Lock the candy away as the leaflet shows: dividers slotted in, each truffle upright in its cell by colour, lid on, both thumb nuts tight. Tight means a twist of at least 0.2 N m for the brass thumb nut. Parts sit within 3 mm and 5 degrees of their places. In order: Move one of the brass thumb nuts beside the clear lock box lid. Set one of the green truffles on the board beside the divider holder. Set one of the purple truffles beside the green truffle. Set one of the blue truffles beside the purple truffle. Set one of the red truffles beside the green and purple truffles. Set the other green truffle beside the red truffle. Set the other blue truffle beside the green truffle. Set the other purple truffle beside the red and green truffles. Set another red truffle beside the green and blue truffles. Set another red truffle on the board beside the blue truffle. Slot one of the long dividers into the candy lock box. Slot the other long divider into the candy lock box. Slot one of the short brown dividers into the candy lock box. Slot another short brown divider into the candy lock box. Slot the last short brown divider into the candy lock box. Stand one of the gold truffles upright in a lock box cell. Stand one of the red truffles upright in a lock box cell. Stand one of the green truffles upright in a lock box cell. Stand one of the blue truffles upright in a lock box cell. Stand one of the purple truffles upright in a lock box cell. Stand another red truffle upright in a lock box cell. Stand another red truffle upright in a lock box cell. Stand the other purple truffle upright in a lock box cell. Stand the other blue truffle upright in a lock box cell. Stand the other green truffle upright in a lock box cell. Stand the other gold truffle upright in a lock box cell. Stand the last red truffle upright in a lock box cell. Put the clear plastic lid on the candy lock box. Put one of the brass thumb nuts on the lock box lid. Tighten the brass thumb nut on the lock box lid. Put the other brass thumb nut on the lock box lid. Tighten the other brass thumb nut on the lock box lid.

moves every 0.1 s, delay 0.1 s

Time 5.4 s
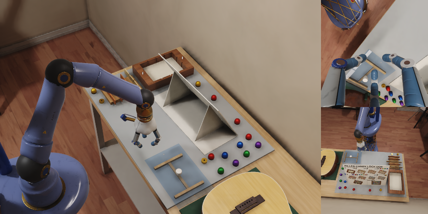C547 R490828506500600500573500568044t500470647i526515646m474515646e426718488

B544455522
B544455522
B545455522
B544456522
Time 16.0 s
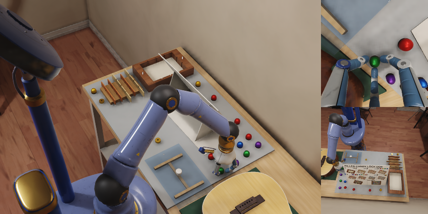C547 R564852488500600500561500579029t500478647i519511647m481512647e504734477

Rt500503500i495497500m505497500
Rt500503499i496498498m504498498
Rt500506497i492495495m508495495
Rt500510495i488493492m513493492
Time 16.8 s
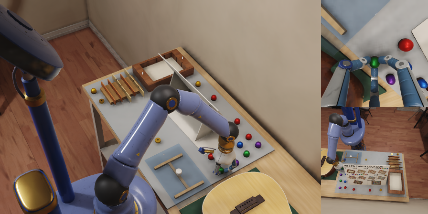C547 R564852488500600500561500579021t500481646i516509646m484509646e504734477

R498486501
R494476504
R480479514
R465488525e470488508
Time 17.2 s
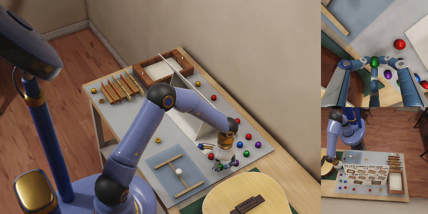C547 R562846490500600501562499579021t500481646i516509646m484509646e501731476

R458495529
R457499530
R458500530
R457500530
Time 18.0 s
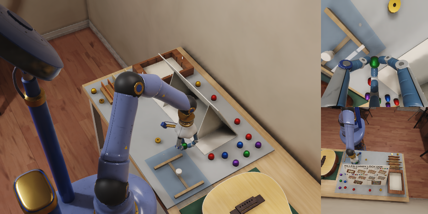C547 R524844516501600500561499579021t500481646i516509646m484509646e475725483

R458500529
R458500530
R457500530
R457500530e473507507
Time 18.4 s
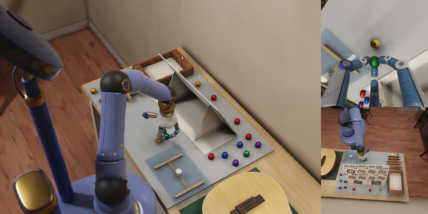C547 R505844529501600500562500579021t500481646i516509646m484509646e464725485

R458499530
R457500530
R458500529500500500500
R458500529
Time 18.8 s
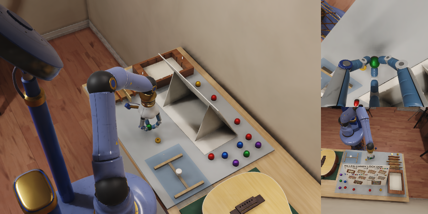C547 R483844544501600500562500579021t500481646i516509646m484509646e450730489

R457500530m511494495
R457500530
R458500530e479517508
R458500530e480520509
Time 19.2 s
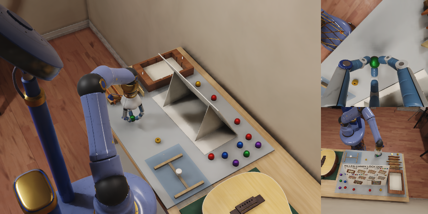C547 R464844557501600500562500579021t500481646i516509646m484509646e441737492

R458501530e484521509
R459503529e486523510
R462509526e488526511
R469516522
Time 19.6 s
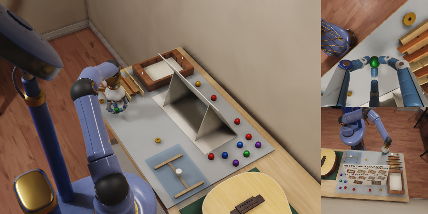C547 R446846569501600499561500579021t500481646i516509646m484509646e434748497

R481518514
R493517506
R499510501
hold
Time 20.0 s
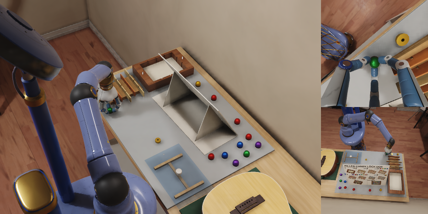C547 R441853573501600500561500579021t500481646i516509646m484509646e433755500

hold
hold
Rt500507497i492494496m509496496
Rt500502499i497498499m503498499
Rt500499500i501500500m499500500
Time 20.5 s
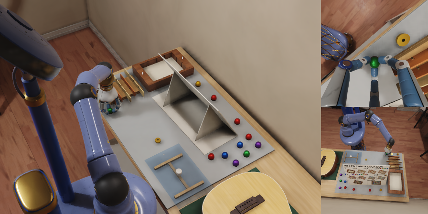C547 R441853573500600500561500579022t500481646i516509646m484509646e433755500

Rt500499500i501501500m499500500
Rt500498500i501501500m498501500
Rt500498500i502501500m498501500
Rt500495500i504503500m495503500
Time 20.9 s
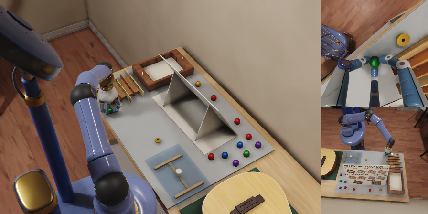C547 R441853573500600500561500579025t500479647i518510647m482510647e433755500

hold
Ri503502500
hold
hold
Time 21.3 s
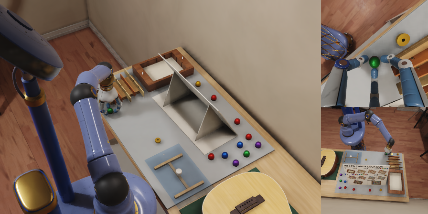C547 R441853573500600500561500579036t500474647i522513647m478513647e433755500

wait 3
R502486498t500496500i504502500m496502500
R507473495
R519472485t500496500m497502500
R531477476
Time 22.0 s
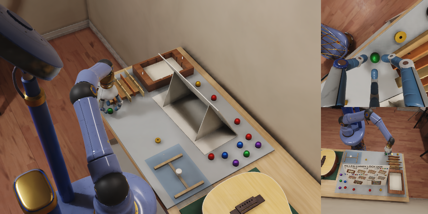C547 R443845571500600501561499579042t500471647i525515647m475515647e434747496

R538485471
R540494469e511477488
R541499468e512481490
R542500468e516482491
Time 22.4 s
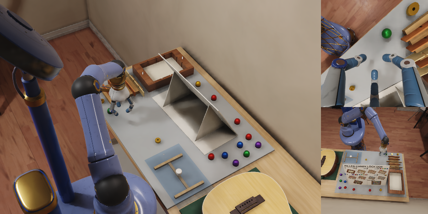C547 R460840559500600501561499579044t500470647i526515647m474515647e440735490

R542499468499500500500e518483491
R541500468
R541500468
R542499468
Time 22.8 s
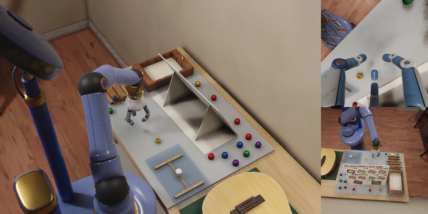C547 R478840545500600501561500579044t500470647i526515647m474515647e449727486

R541499469
R541500468
R541500468e519494494
R542500469e520495495
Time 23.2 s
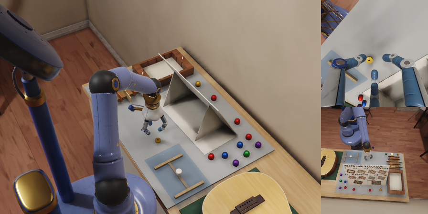C547 R497840531500600500561500579044t500470647i526515647m474515647e459723483

R541500469e522495495
R541499468
R541499469
R542500469
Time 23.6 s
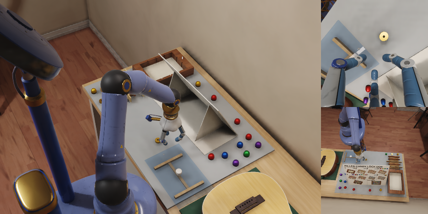C547 R513840518500600500561500579044t500470647i526515647m474515647e467721481

R542500470
R543500471
R545500475e526507499
R547501479e527511501
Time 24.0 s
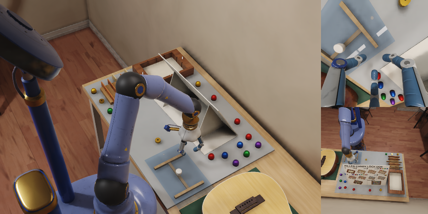C547 R534840504500600500561500579044t500470647i526515647m474515647e482722478

R549502483e530514501
R550502487e531516502
R550503492e531520503
R550503496
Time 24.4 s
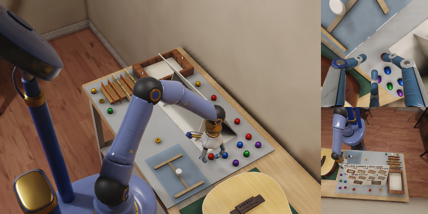C547 R556841497499600499561501579044t500470647i526515647m474515647e496730479

R549503500
R544503503
R532503503
R520502503
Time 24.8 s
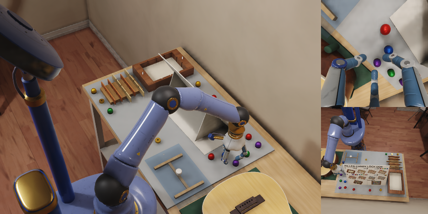C547 R577843497499600499561501579044t500470647i526515647m474515647e509741479

R509500502
R503500501
hold
hold
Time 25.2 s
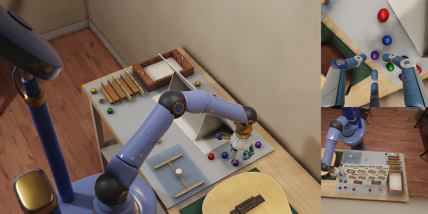C547 R580843498500600500561500579044t500470647i526515647m474515647e510743479

hold
R500511500t500505500i496497500m505497500
R500521501
R501521501t500505500i496497500
R501516500501501499500t500505500i495498500m505497500
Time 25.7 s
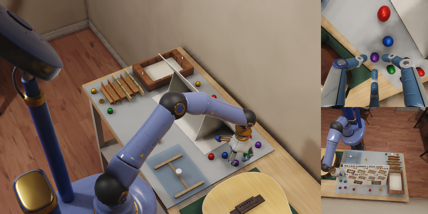C547 R580849498500600500561500579036t500474647i523513647m478513647e512746480

R499509500t500505500i495498500m505497500
R499503500t500505500i495498500m505497500
Rt500505500i495497500m505497500
Rt500505500i495497500m505497500
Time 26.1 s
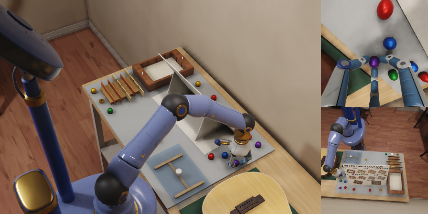C547 R580852498501600500562499578026t500479647i519511647m482511647e513747480

Rt500500499i495497500m501499500
Rt500504498i495497497m506496497
Rt500508496i491495495m510494494
Rm511494494
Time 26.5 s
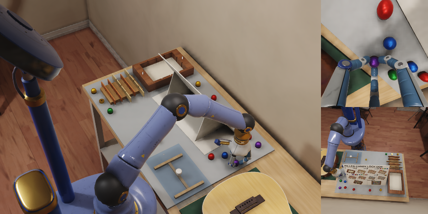C547 R580852498501600501562499578022t500480647i516509647m484509647e513747480

Rm510495495
hold
R500498500
R498486500
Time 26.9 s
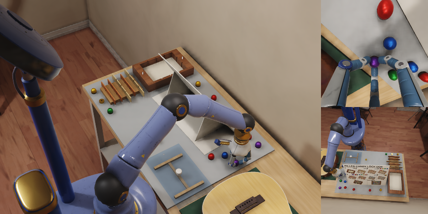C547 R580852498501600501562499578021t500481646i516509647m484509647e513747480

R492476499e488484500
R474479497e477475501
R457489495e469469500
R448495495e467470498
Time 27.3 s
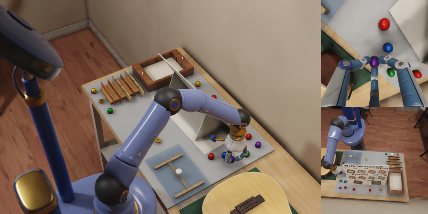C547 R573844497501600501562499579021t500481646i516509647m484509647e507740480

R447499498t500508497i490494495m510493495e467474498
R448501504t500509496i489493494m512492494e468480500
R449501512t500510496i488493493m512492493
R450501519
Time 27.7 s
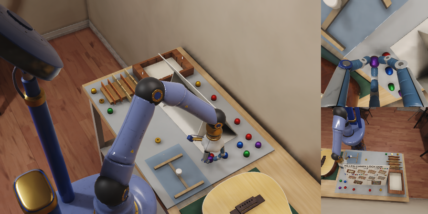C547 R550844498502600501562498578021t500481646i516509646m485509647e492728479

R453502524
R456502529t500508497i491495496m510494495
R458501532t500507497i493496496m508495496
R459501533e473503510
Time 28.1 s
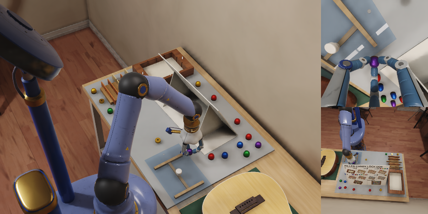C547 R527845511501600500562499578021t500481647i516509646m484509647e476724482

R460501534e473505511
R460502536e475506511
R460502536500499501500e476507510
R460502535
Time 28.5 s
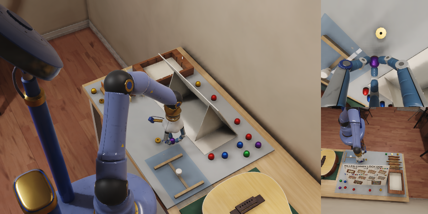C547 R509845526501600500562499579021t500481646i516509646m484509647e464727486

R460501535
R461501535
R462501534
R461501535t500508497i491495496m510494495
